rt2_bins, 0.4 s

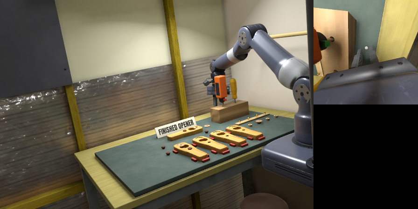R 657 -53 60, -8 18 -98, 92 40 0, 22. Base. Camera -534 847 437, 89 -41 -20, -44 -88 -15

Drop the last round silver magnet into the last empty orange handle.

0 127 131 114 128 128 128 205 128 128 128
